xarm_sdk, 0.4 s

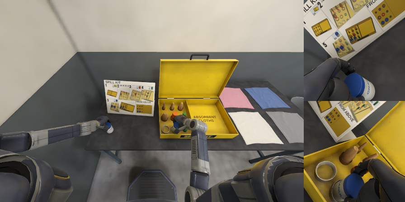R 454 -188 90, 2 0 -100, 94 34 2, 48, tips 15 15 124, 24 78 125, 6 78 125, -10 43 56, -22 42 51. L 457 339 70, 0 -1 -100, -100 9 0, 47, tips 15 -15 124, 24 -77 125, 6 -78 125, -10 -43 56, -22 -42 51. Base. Head 0 50. Camera 110 1 787, 64 0 -77, 0 -100 0
right.set_servo_cartesian([454.1, -187.6, 90.5, 178.9, 0.7, 110.1])
right.set_gripper_position(421)
right.move_thumb(14.8, 15.3, 124.4)
right.move_index(24.0, 78.0, 125.4)
right.move_middle(5.9, 77.7, 125.4)
right.move_ring(-10.0, 43.1, 55.7)
right.move_little(-21.8, 41.7, 50.7)
left.set_servo_cartesian([456.5, 338.8, 69.8, -180.0, -0.3, -95.0])
left.set_gripper_position(419)
left.move_thumb(15.2, -15.4, 124.4)
left.move_index(23.8, -77.2, 125.3)
left.move_middle(6.4, -78.3, 125.2)
left.move_ring(-9.9, -43.2, 56.1)
left.move_little(-21.8, -41.6, 51.2)
base.move(0.0, 0.0, 0.0)
head.move(0.1, 50.0)

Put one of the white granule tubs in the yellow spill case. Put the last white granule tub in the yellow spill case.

right.set_servo_cartesian([454.6, -187.5, 79.8, 178.9, 0.7, 110.1])
right.set_gripper_position(285)
right.move_thumb(16.4, 31.0, 122.3)
right.move_index(23.0, 69.9, 124.4)
right.move_middle(5.9, 70.7, 124.0)
right.move_ring(-10.0, 42.8, 55.8)
right.move_little(-21.1, 40.9, 51.3)
left.set_servo_cartesian([456.5, 338.8, 69.8, -179.9, -0.3, -94.9])
left.set_gripper_position(284)
left.move_thumb(16.9, -31.5, 122.4)
left.move_index(23.0, -69.7, 124.3)
left.move_middle(6.4, -70.3, 123.2)
left.move_ring(-10.1, -43.0, 55.8)
left.move_little(-21.3, -41.4, 51.5)
